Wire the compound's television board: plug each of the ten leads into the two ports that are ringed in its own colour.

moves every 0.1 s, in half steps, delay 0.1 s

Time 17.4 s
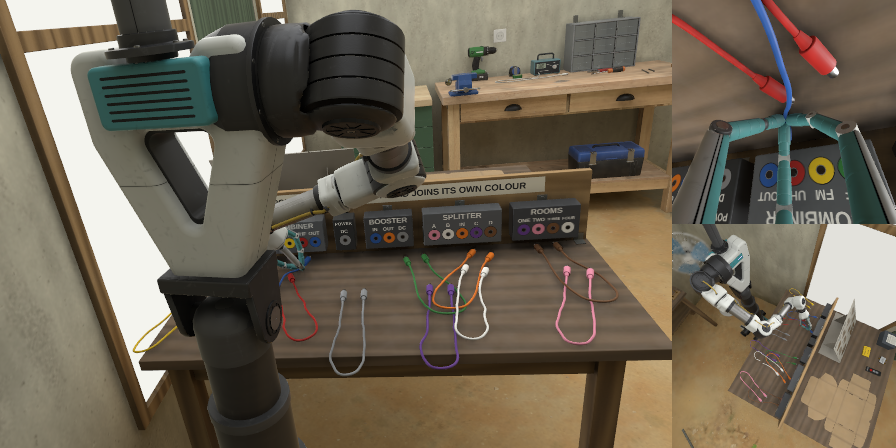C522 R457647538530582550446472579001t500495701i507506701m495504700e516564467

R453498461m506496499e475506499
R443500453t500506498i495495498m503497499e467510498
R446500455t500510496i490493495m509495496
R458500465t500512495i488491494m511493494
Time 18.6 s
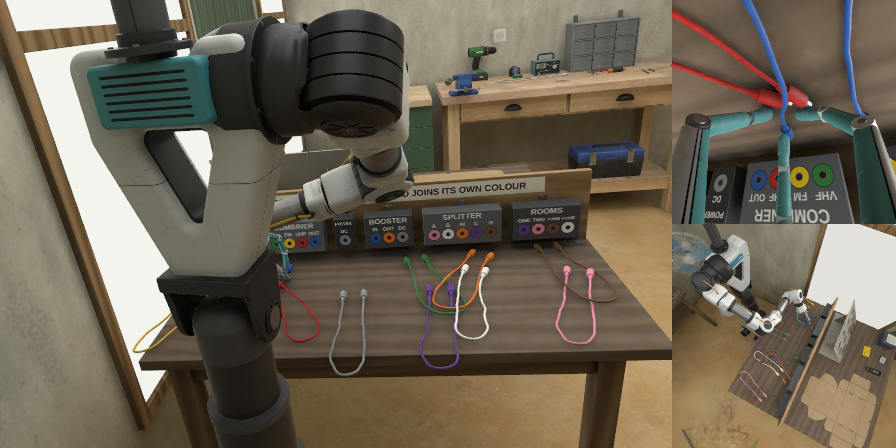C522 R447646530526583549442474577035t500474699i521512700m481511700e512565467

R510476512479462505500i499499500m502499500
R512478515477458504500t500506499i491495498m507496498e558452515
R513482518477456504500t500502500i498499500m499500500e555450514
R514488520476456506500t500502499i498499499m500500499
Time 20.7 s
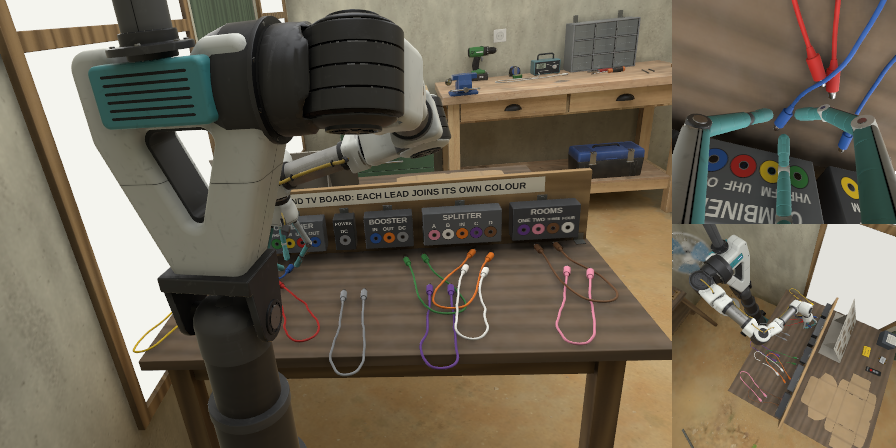C522 R450643537494597525404488525031t500478699i519511699m481511699e528548471

R493520502500474500500
R496526500500484500500t500502500i498499500m502499500
R496522499t500504500i496498500m504498500
R496514499m504498500
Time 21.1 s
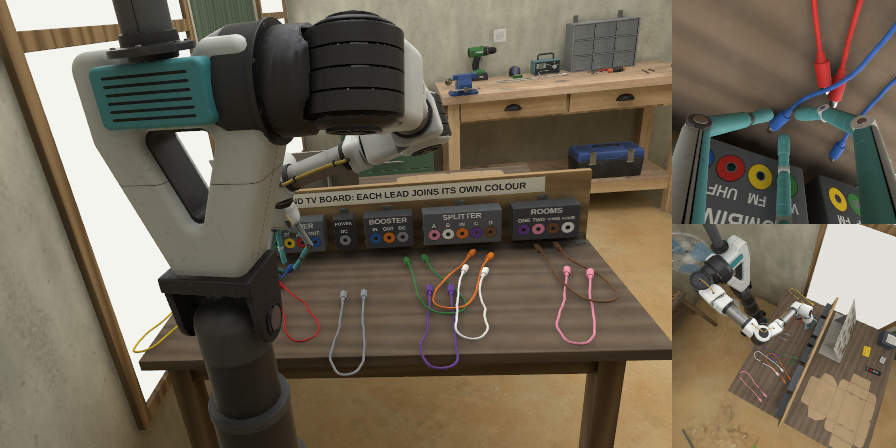C522 R449646537490597524401487512029t500479699i519510699m482510699e529547472

R498508499t500504500i496498500m504498500
Rt500504500i496498500m504498500
R498504499m504498500
Rt500504500i497498500m504498500
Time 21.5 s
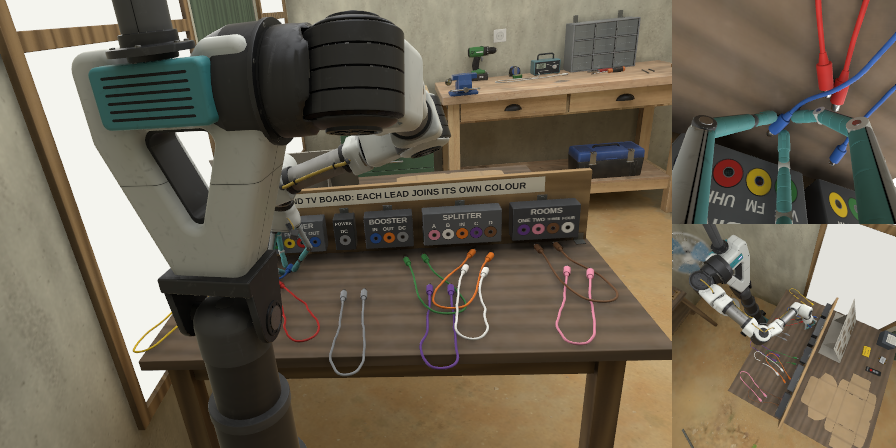C522 R449647538490597524401487511018t500484699i513508699m487508700e528548471

Rt500499500i500499500m501499500
Rt500506498i491494497m509494496
Rt500514495i483489493m518489492
Rt500519493i478486490m522486489
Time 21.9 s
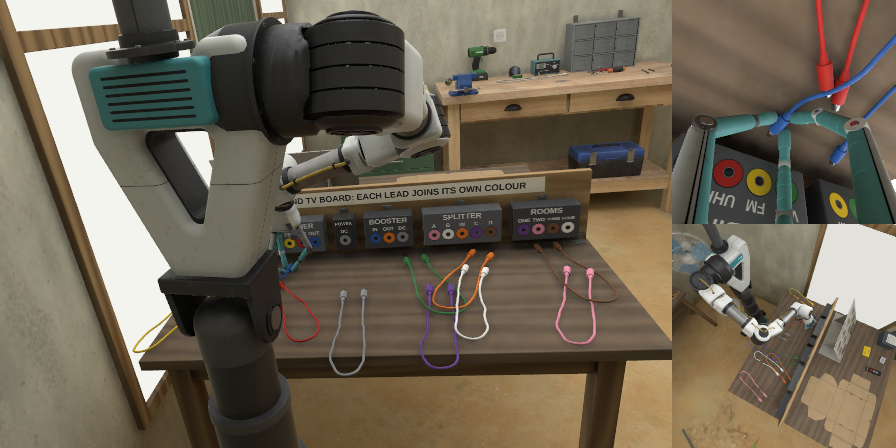C522 R449647538490597524401487511013t500485699i511507699m491507699e528548471

Rt500519493i481487491m516487492
Rt500519493i483487491m510487494
R497492497t500517494m509486494
R499476497i484486491m509485494
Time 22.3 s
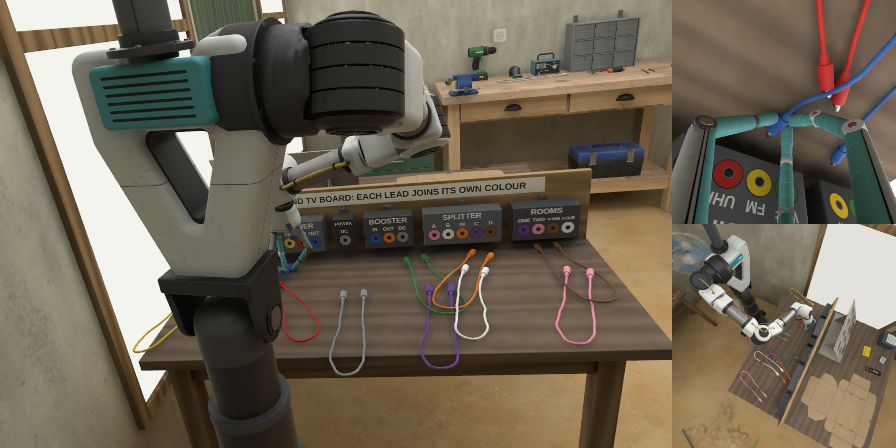C522 R449648538490597524401487511008t500486698i508506698m496506696e528548471

R510450497500498500500t500515495i488488494m505487497
R527420495501496498500t500512496i492490496m502489498
R553406490502492494500t500514496m502489498
R581408483501490492500t500515495i493489496
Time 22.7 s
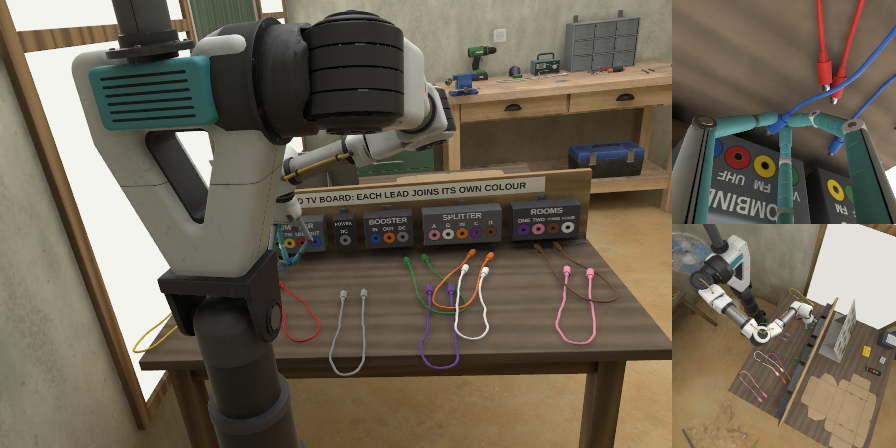C522 R451640537490597524401488510009t500484698i508506698m494505697e531545472

R603430476501488492500e593440473
R620456470501488492500e600450460
R630478465501488492500t500516495i494489496m502489498
R635490465501488492500
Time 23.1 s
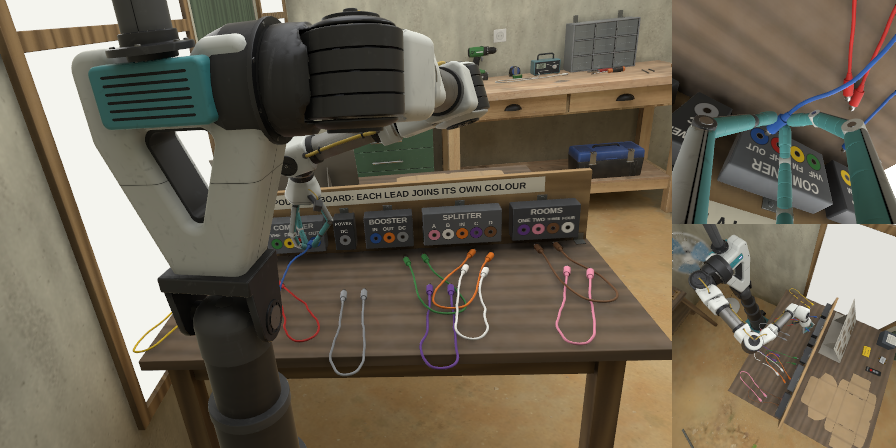C522 R470630533493597525400492503009t500484699i508506698m494505697e549535466

R637496463499488491500
R637498465501488492500t500517494i495489496m501489498
R630506471501488492500e579478437
R617518484501488492500
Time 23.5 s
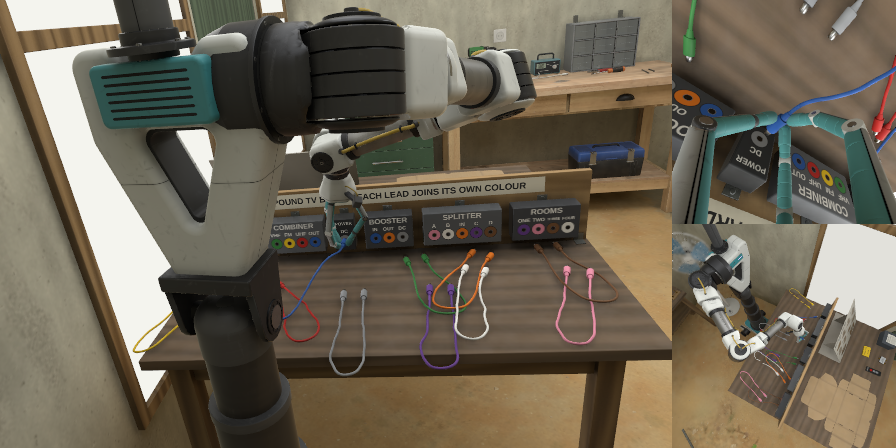C522 R489629529495597525400496497009t500484699i508506698m494505698e560532459

R594524499
R570526513500494496500
R545520521500496496500i496488496m500489498
R524512526
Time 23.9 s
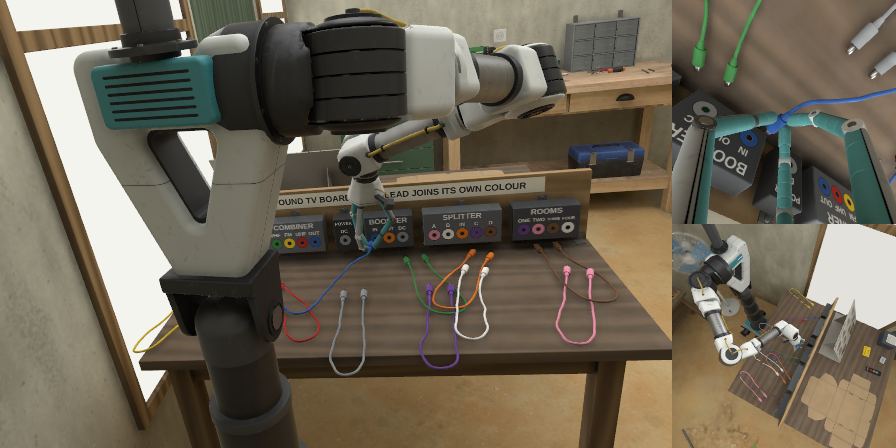C522 R505634529497597525400499492009t500484699i508506698m494505698e568531451

R511504523
R503500516
hold
hold
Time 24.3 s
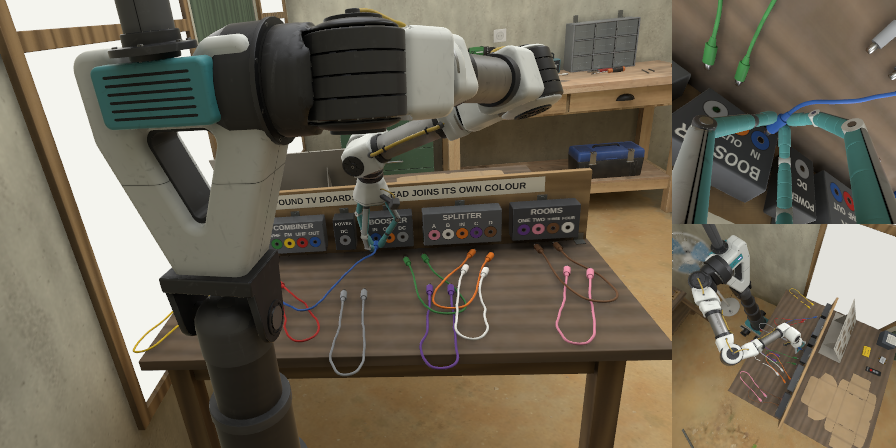C522 R507635532498597525400500491009t500484699i508505698m494504698e567531452

hold
hold
R497498503504498500500
R497496508506498500500
R498498512506498500500
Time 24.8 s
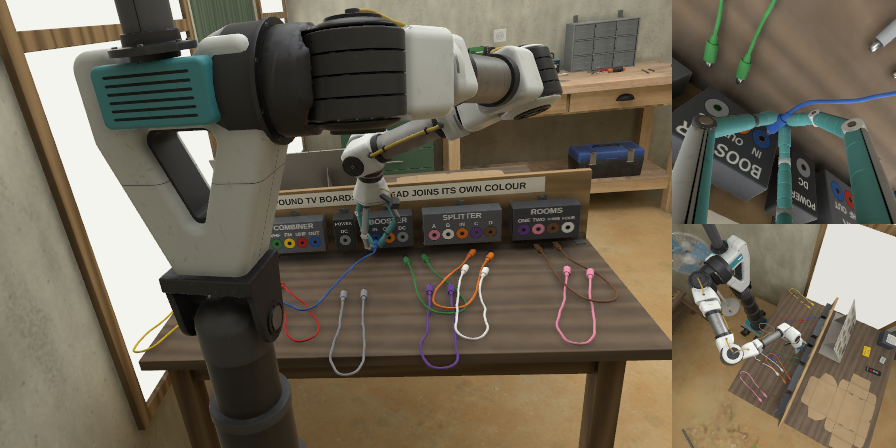C522 R507634533498597526400500491009t500484699i508505698m494504698e567531452

R500496517
R500498517507500498500
R499498515511500498500
R499498508520500497500
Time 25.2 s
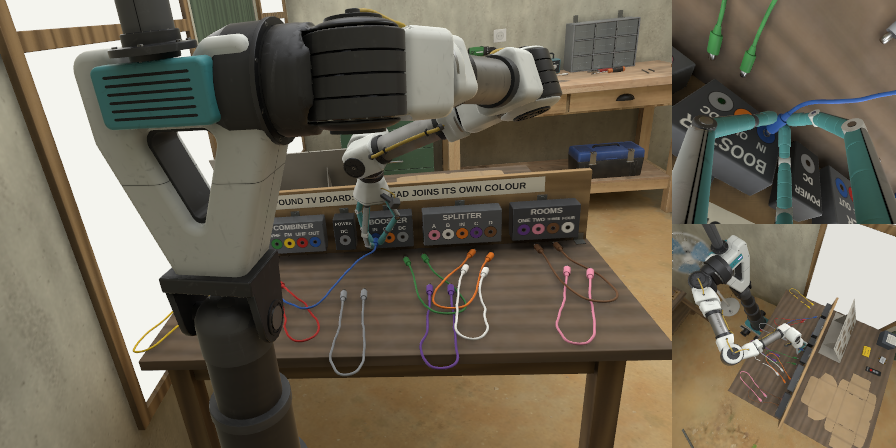C522 R507634536498596529400501490009t500484699i508505698m494504698e567532452

R499498504527500497500
R499496504527500497500t501518494i493488496m501489498
R499496504522500498500t501520492i491486494m503487496
Rt501522491i489484493m505485495
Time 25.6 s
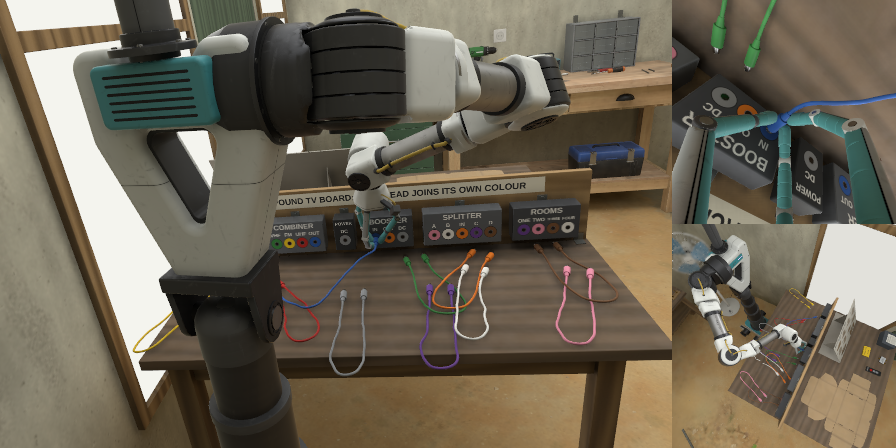C522 R507634537499592540400503491009t500484699i509505698m494505698e569535449

Ri488483493m506484495
Rt501520493
Rt501520493
hold
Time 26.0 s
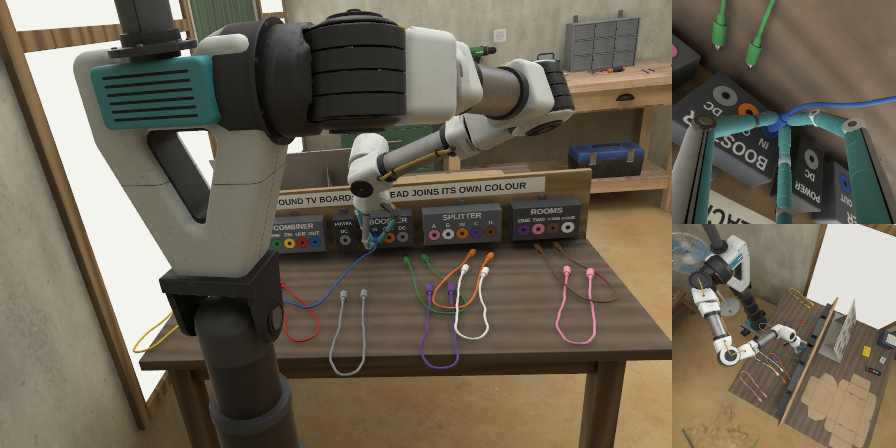C522 R507634537499590543400504491009t500485698i509505698m494504698e570537448

hold
R498494512503504499500t501531487i481479489m512479491
R499492521503506499500t501533486i480478488m514478490
R497492526502508501500t501529488i479477487
R498490529502508501500t501527488
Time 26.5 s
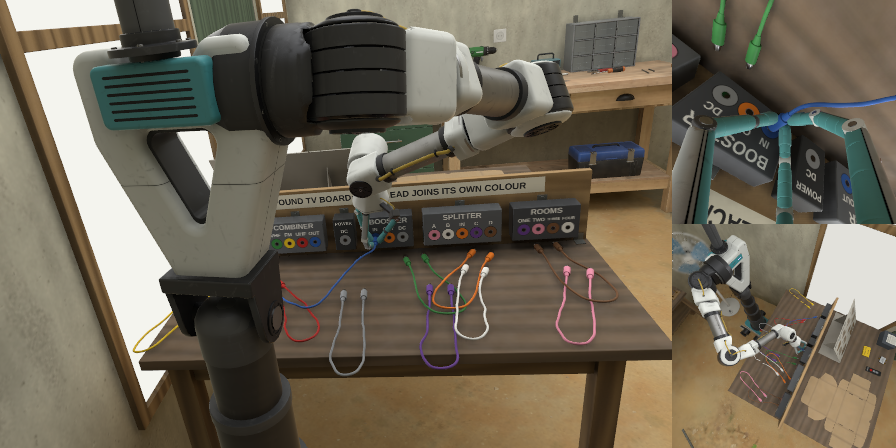C522 R507634538500590544400504493008t500486698i509506698m495505698e569537448

hold
R497492518503504499500i479478487m511478490
R500494506
R500496496t501528489m509478491
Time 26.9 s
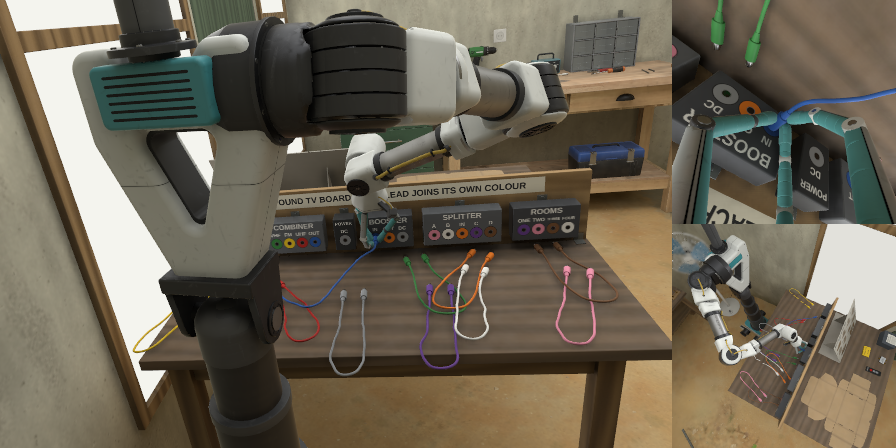C522 R507634539501590543400503496008t500484697i510504698m496504697e568537449

R498496493
Re506494496
Rt501528489i480479488m509477491
R499496497
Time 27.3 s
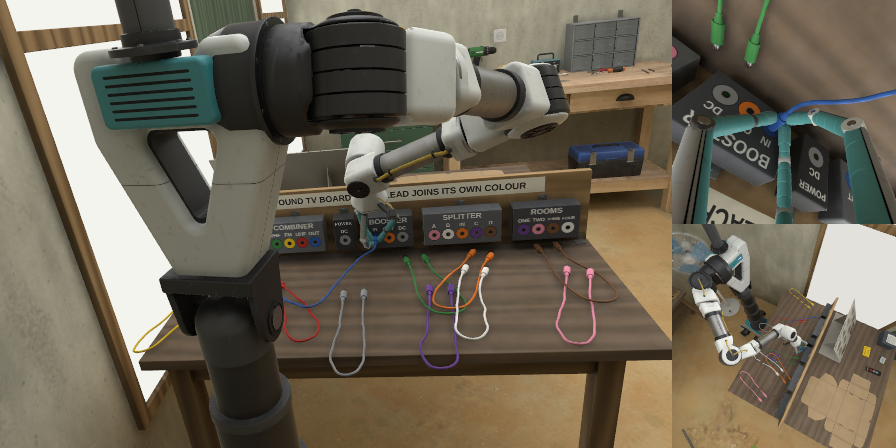C522 R507634538502590544400504496008t500484698i509504697m495504698e569537449

R499496497
hold
Rt501522492i485486492m510488494
Rt500507498i495495498m502494498
R498496495t500499500i501500500m499500500
R498496495t500498500
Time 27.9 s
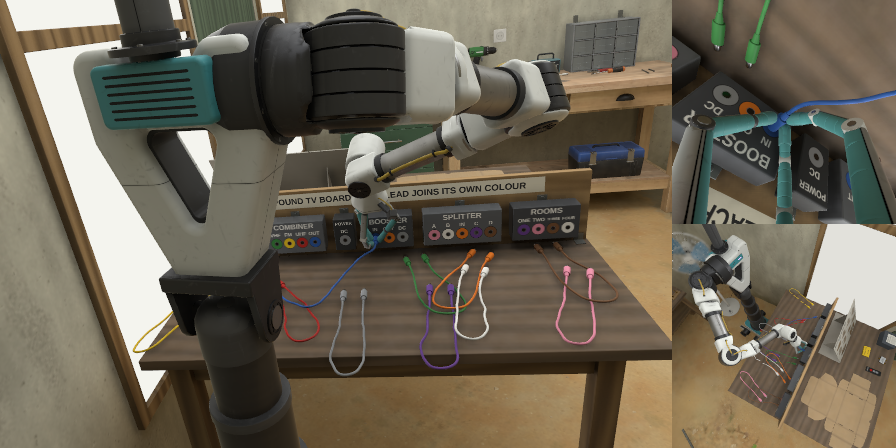C522 R507634538501590544400504496009t500484698i509505698m494504698e569537449

R498494493t500498500i502500500m498501500
R496486488
R491474479499498502500t500498502i503502502m494502502
R468462465500496504500t500501502
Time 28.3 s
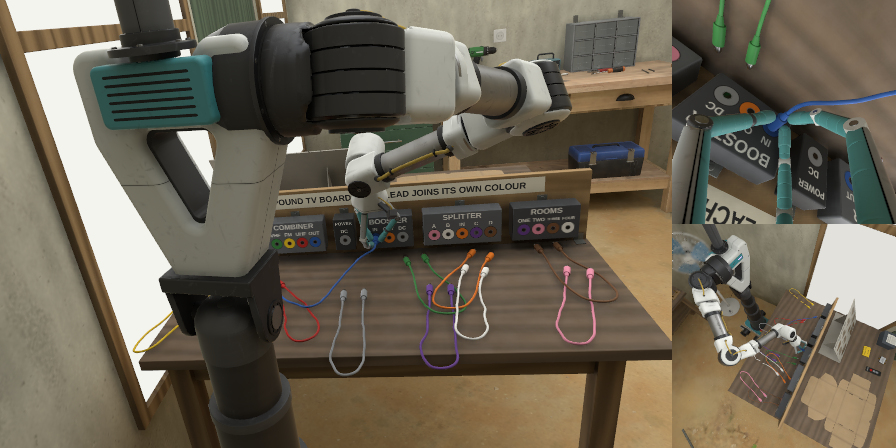C522 R507633537501590544400503496015t500481698i511506698m491506699e570536448

R440460454501494509500i502502501m496502501
R404468460501494513500t500505500m499501500
R375480475503492516500t500505498i493496497m507496497
R355490489502490518500t500513495i481489492m518489492e452524542
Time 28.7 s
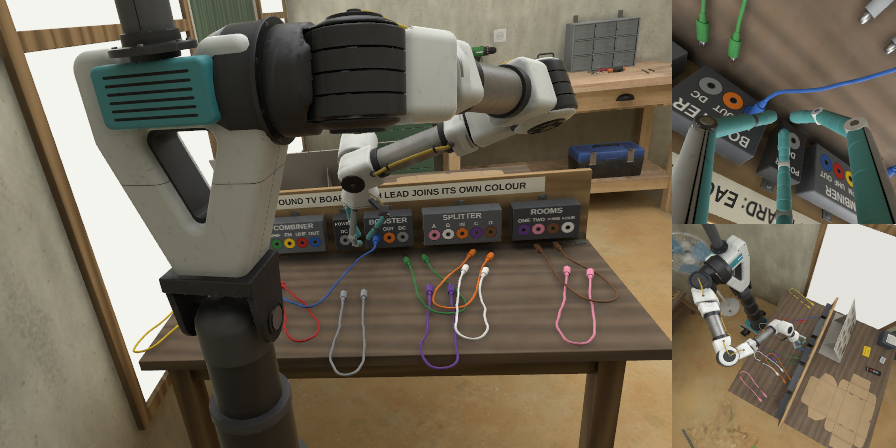C522 R497628531496589545400499493017t500484699i513508699m488507700e571536447

R346496496502490518500t500500501i501500500m499501500
R342496499502490518500t500497502i507504503
R342498499502490518500
R342498501504490518500
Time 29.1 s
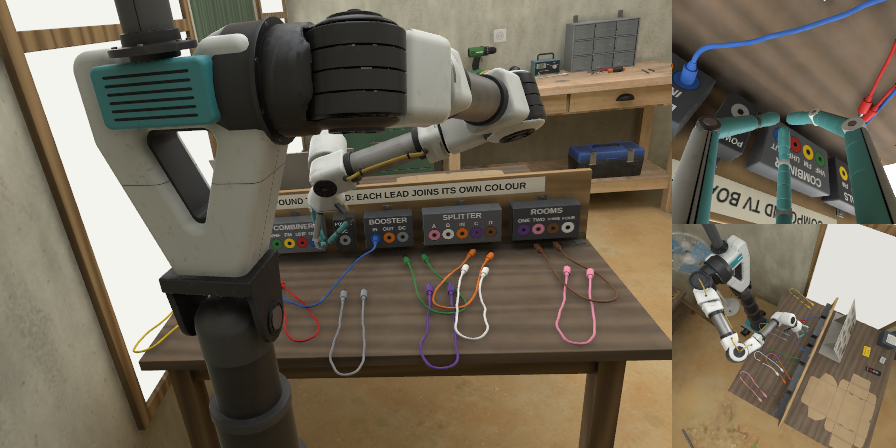C522 R473627531485588545401490488012t500486699i511506699m490506699e562540454

R342500501504490518500
R343502504503490520500e422540537
R348508508504490518500e418538536
R368522517502490518500
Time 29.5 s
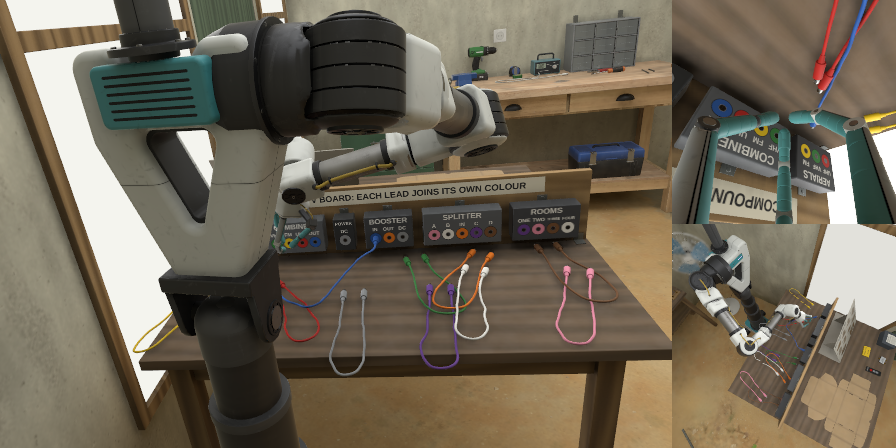C522 R449628532474585545404480483015t500486699i512507699m488507699e550547461

R390534525503490516500
R424538527501492513500
R450532524
R473520516502498505500
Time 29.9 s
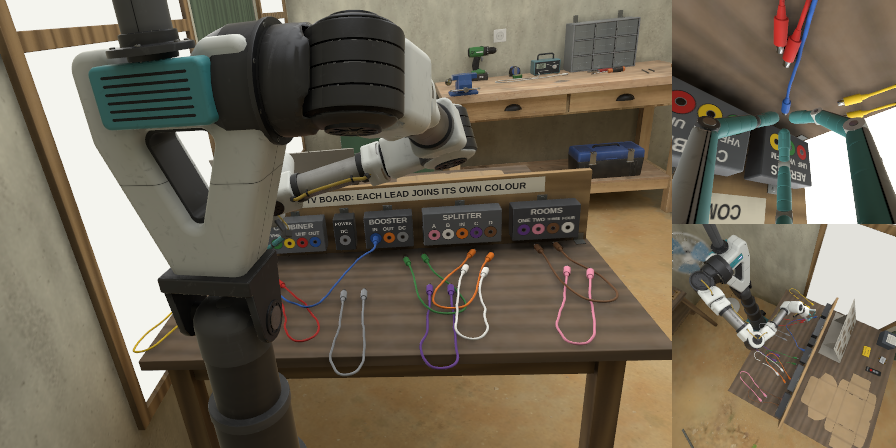C522 R431633536465583544407472478015t500486699i512507699m488507699e537554465

R486510508
hold
hold
hold
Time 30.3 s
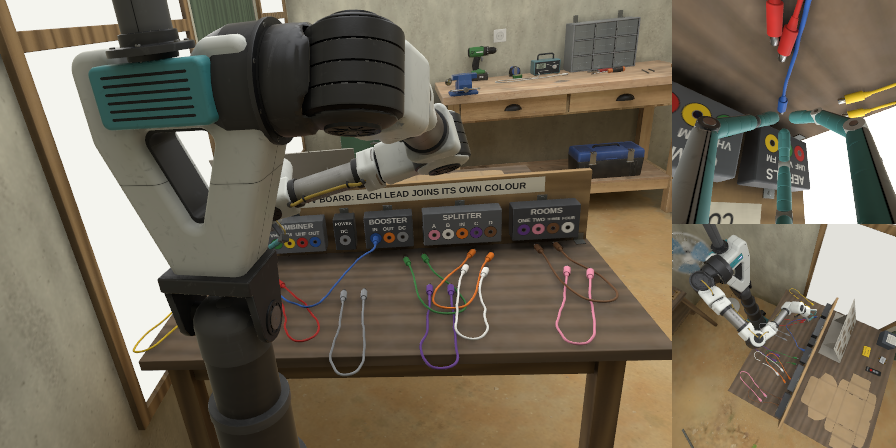C522 R430634537464582545407471477015t500486699i512507699m488507699e535555465

R496516499
R496532499
R496554499
R496564499
R498560499
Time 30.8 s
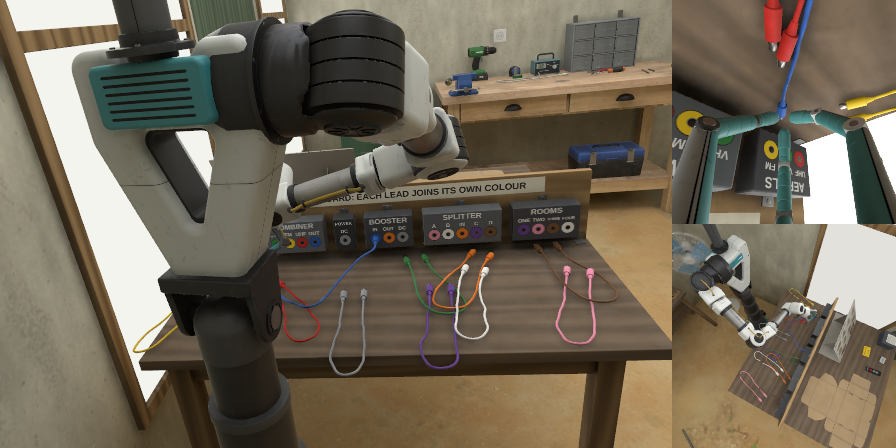C522 R429640537464582545407471477015t500486699i512507699m488507699e534559464

R499548497t500502500i498499500m501499500
R498530499t500504500i496498500m503498500
Rt500504500i496498500
R498508499t500504500i496498500m503498500
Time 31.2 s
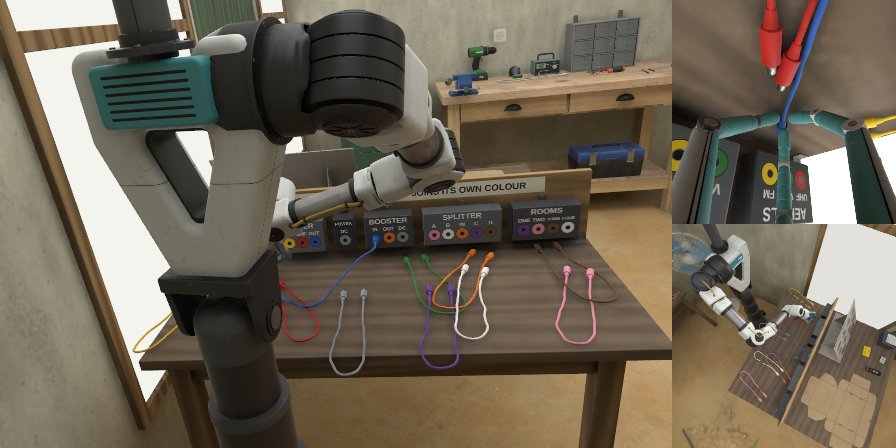C522 R429647537464582545407471477011t500488699i511506699m489506699e532562462

Rt500504500i496498500m503498500
R499504497t500504500i496498500
R502502494t500505500i495497500m503498500
R511500483t500505500m504497500
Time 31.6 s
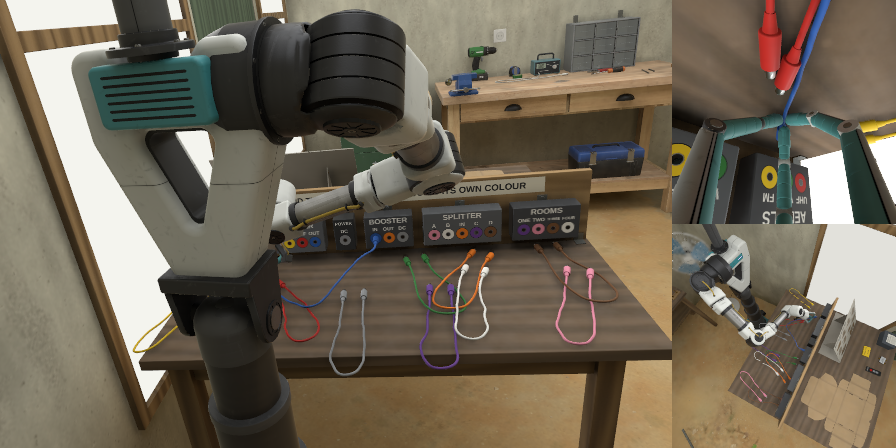C522 R429647537464582545407471477005t500492700i507505700m491506699e532563462

R522500470t500506500i494496499
R527500463t500507499i498497499m504497500
R526500465t500498499i500498498m500499500
R518500475t500490498i506500498m495503500
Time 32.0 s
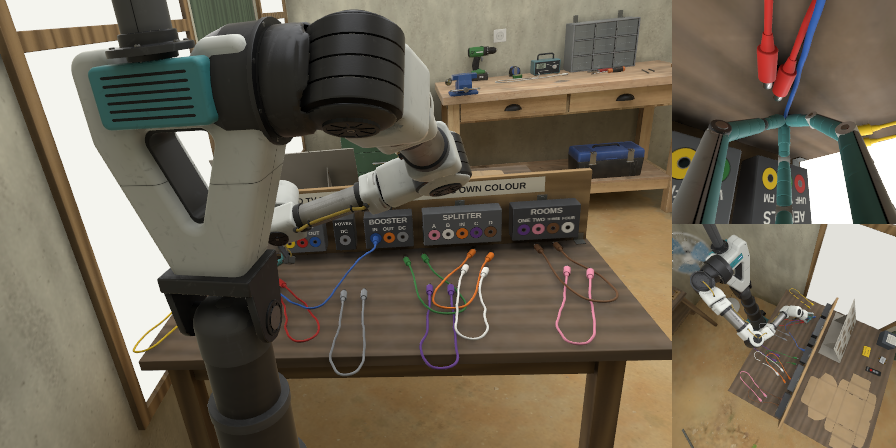C522 R432647533464582545407471477001t500495701i506506701m494504700e537563459

Rt500483498i512503498m489506500
R503496492t500479499i517507498m486508500
Rt500482500i515507499m491505500
R500496500497496497500t500486501i512505500e501478513
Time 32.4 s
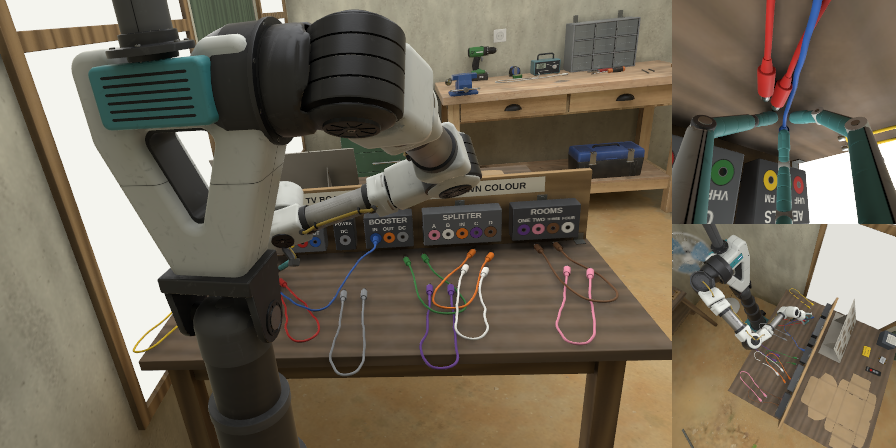C522 R434647531464582545407471477023t500482698i515509698m484509700e538563458

R499494504496488494500i506503501m501500500
R495488507492478488500t500502501i495497500m507496498
R493482512488470485500t500510499i487493498m512493496
R490478515487462482500t500513498i484491497m513493495
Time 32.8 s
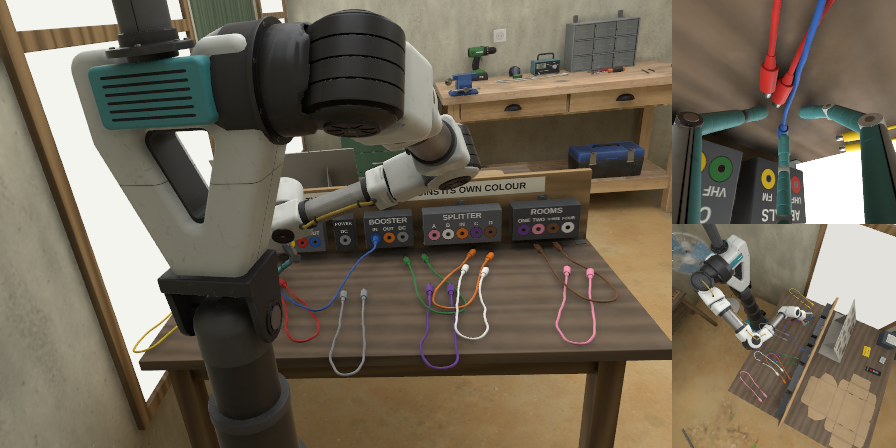C522 R434646531464583542407473473037t500471698i524513698m483510699e538559461

R487476517486460480500t500509498m508495497
R484480520487458478500t500496503i507504504m489506504
R483486523487458478500t500494503i510506504
R478490524487458478500
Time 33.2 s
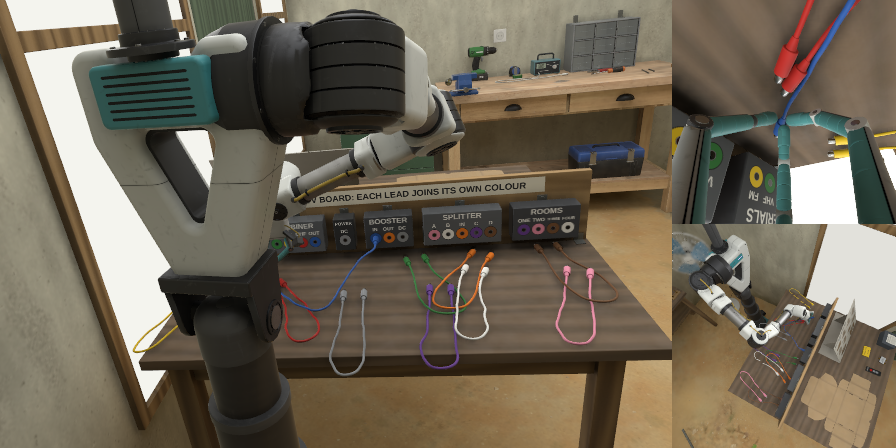C522 R432644533466590527413481454020t500480698i514508698m488507698e530542473

R478492524486458480500
R479494522486462480500
R481494516489466483500
R483494511490474488500
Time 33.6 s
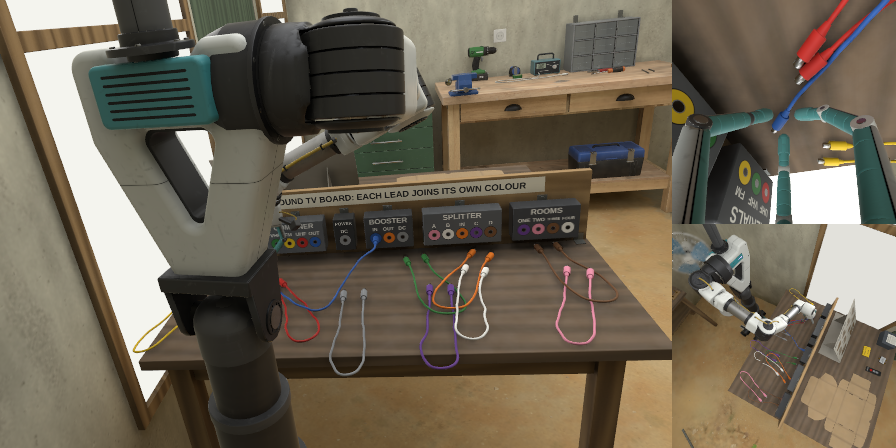C522 R430643536471595514423486437031t500478699i519511699m481511700e517535478

R487494506493482491500
R492496504496490494500
R496498500499494497500
hold
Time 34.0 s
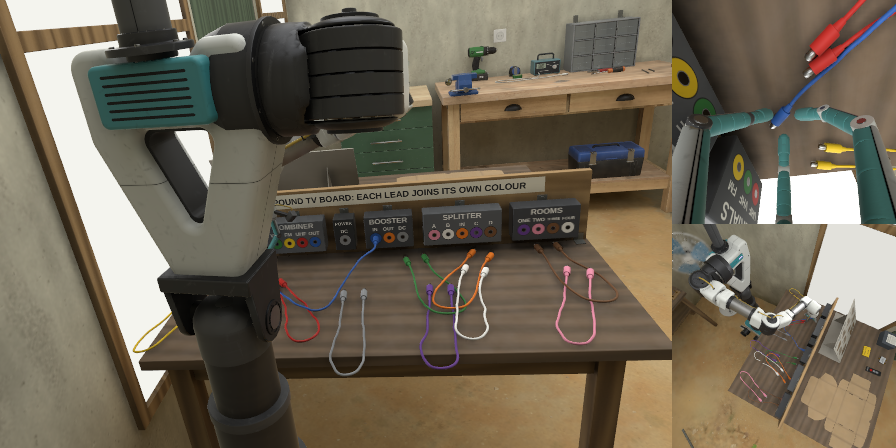C522 R429643537475596507429487431031t500478699i519511699m481511700e512534479

hold
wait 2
R495504496501494498500e491498501
R495510496501488498500
R495520496501488498500
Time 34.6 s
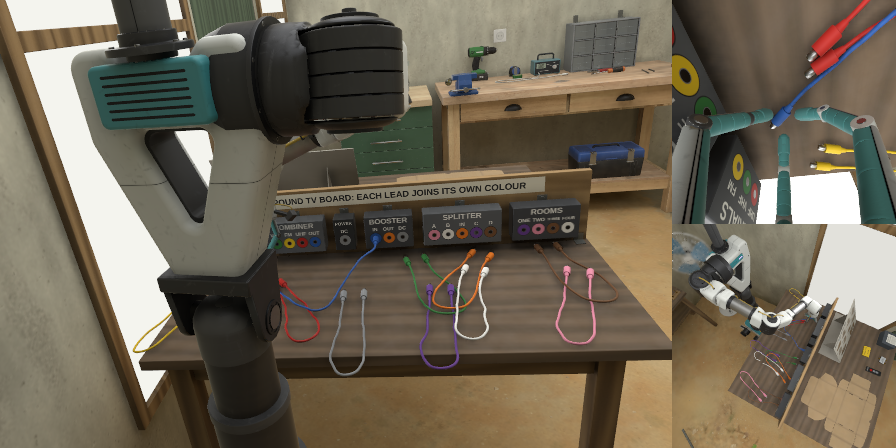C522 R429643537475596507430487430031t500478699i519511699m481511700e512534479

R495528496t500502500i498499500m503498500
R497526497t500505500i496498500m505497500
Ri496498500
R498508499t500505500i496498500m505497500
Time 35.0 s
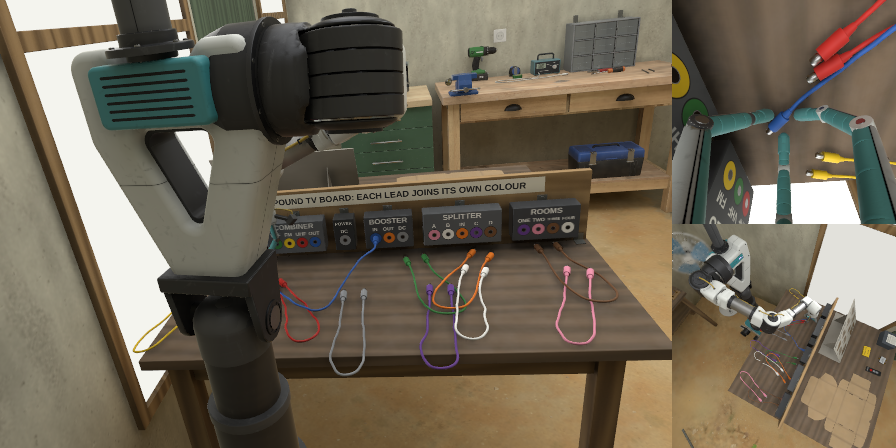C522 R428647537475597506434487426026t500480699i517510699m484509700e510536479

Rt500504500i496497500m505497500
Rt500504500m505497500
Rt500500501i500499500m502499499
Rt500507498i492494497m510494496
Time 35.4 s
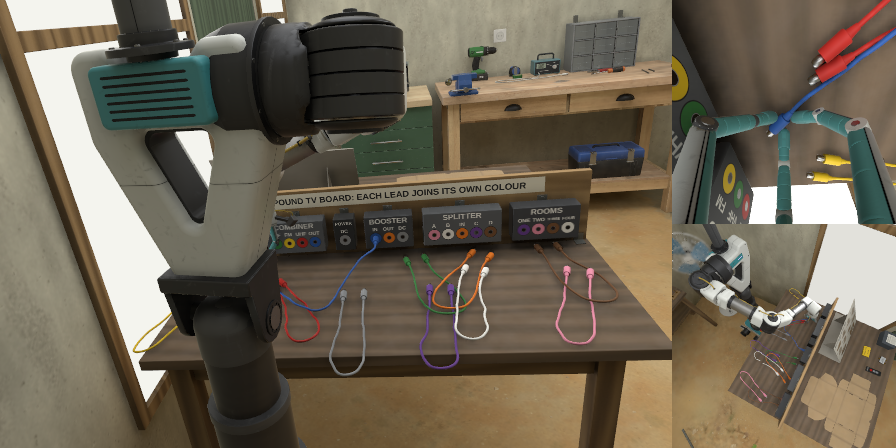C522 R428647537475597506434488426017t500484699i513509699m488507700e510537479

R497506497t500514495i483489493m518488492
Rt500519492i478486489m523485488
Rt500519493i481487491m518485491
R497500497t500518493m513484492
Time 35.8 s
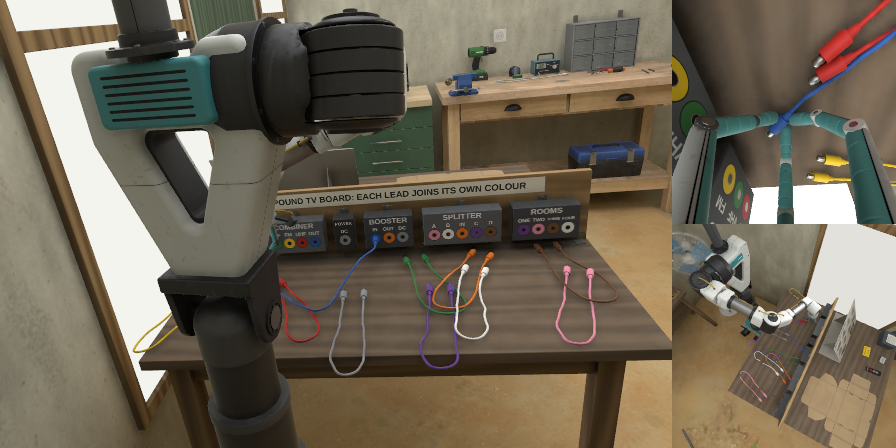C522 R428648537475597506434488426009t500486698i509507698m497507697e510537479

R500484496500502500500i483487492m511484494
R504464495500506500500m510483494
R517438494501518496500t500515495i487489494m507485495e531450507
R535422492504532495500t500513496i492490496m504487497
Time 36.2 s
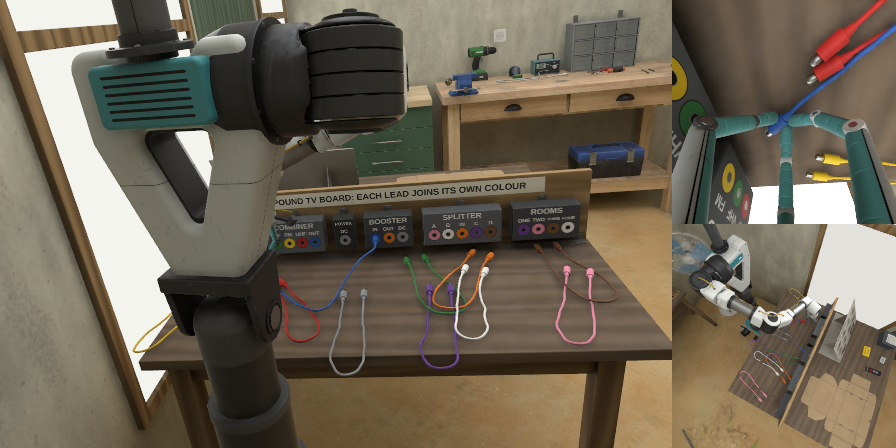C522 R428646537475597506433488427009t500485698i508507698m496506698e511536479

R550422486505544493500
R566434484505550493500t500515495m504487496
R578454480505552493500i493491496m504487496
R588472475505552493500
